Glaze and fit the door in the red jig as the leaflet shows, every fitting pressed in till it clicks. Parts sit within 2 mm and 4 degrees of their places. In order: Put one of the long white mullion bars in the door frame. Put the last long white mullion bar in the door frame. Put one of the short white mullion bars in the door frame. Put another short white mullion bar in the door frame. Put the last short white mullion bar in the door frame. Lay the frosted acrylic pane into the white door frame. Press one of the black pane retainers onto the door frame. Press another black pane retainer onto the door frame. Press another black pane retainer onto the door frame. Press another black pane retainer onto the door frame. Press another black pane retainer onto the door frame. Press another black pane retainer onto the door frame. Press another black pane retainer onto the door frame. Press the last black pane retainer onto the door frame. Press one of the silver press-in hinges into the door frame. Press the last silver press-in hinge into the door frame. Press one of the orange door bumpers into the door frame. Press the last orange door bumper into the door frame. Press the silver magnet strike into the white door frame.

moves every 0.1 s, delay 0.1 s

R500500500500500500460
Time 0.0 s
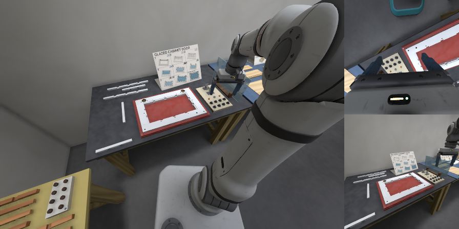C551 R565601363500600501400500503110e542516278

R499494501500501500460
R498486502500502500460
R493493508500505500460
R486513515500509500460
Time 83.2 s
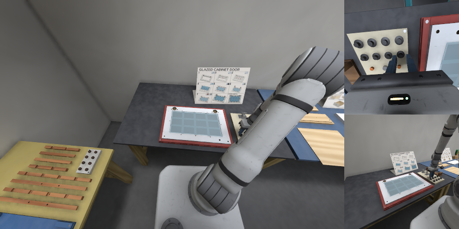C551 R618673344500600500400500509026e582538307

R502511499
R502511500500500500496
R501508500
R501504500
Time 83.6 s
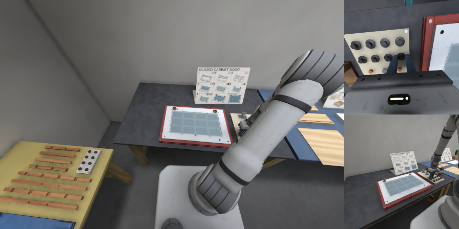C551 R619677344500600500400500510021e584540308

hold
hold
R499500500500500500479
hold
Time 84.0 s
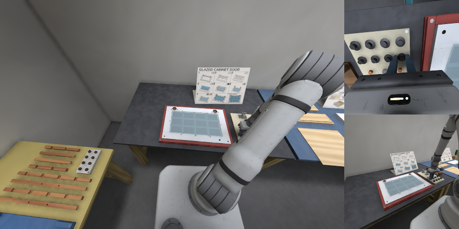C551 R619677344500600500400500510013e584541309

hold
hold
R500498500
R500488500
R497478502
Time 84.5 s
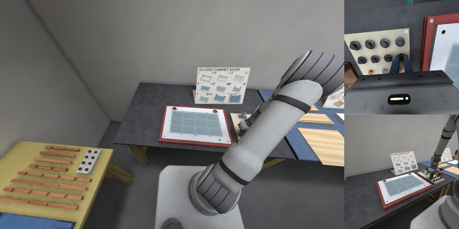C551 R619676344500600500400500510011e583540308

R484476508
R470481516
R459490523
R454497526
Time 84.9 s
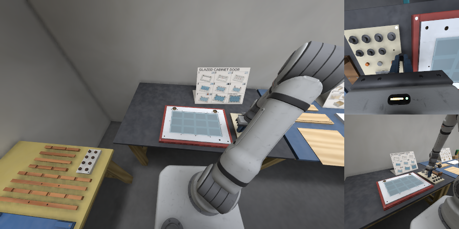C551 R608668350500600500400500510011e574535307

R452501527
R452501527
R452500527
R452500527
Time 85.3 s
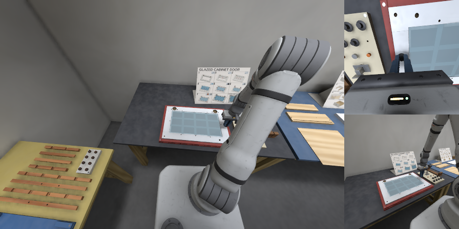C551 R588668361500600500400500510011e564534313

R452501527
R452501527
R452501527
R452501527500500500500
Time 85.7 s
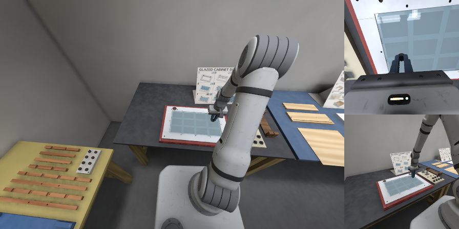C551 R568668373500600500400500510011e553536320

R452501527
R452500527
R452501527
R452501527
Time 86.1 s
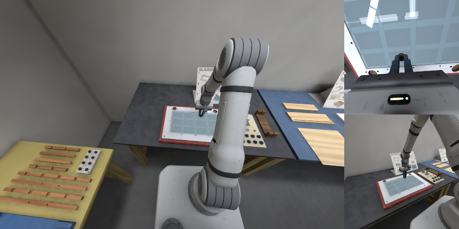C551 R548668384501600500400501510011e542539326

R452501527
R453500527
R456501525
R461502522
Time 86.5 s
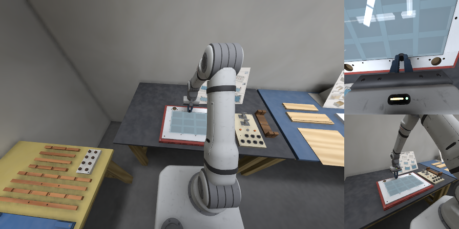C551 R528669395501600500400501510011e532544331

R472505516
R483508509
R492506504
R497503501
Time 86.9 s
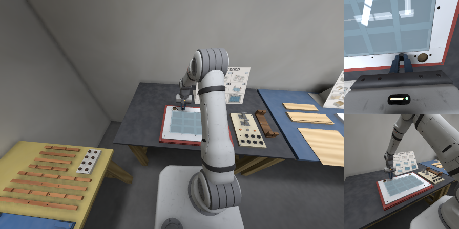C551 R520671400500600500400500510011e528548335

hold
hold
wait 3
R501502500
R501504500
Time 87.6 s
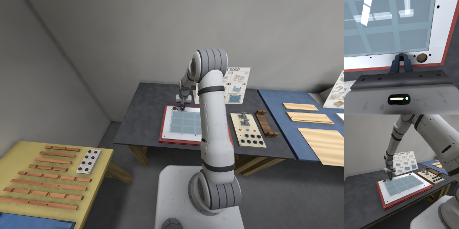C551 R520672400500600500400500510011e528549335

R500505500
R500506500
R500508500
R500507500
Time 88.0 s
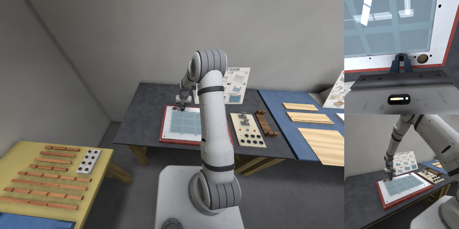C551 R520674400500600500400500509011e528550336

R500505500
R500508500
R500510500
R500512500
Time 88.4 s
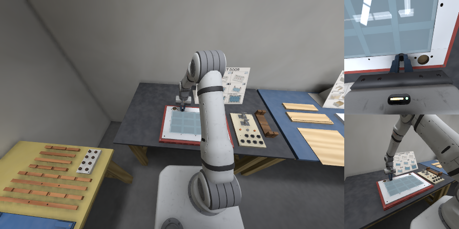C551 R520675401500600500400500510011e527550337

R500500501
hold
hold
hold
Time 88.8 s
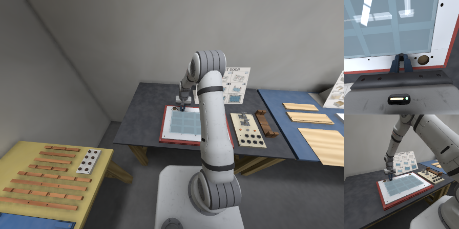C551 R520675400500600500400500510011e527550336

hold
hold
R501499500
hold
hold
R501498500500500500512
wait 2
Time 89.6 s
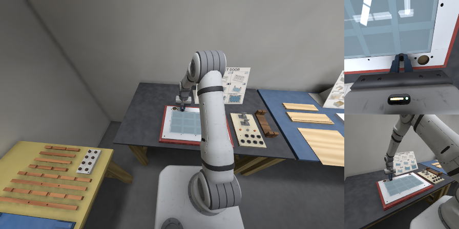C551 R520675400500600500400500509011e528550336

R500499499
hold
hold
R501494500
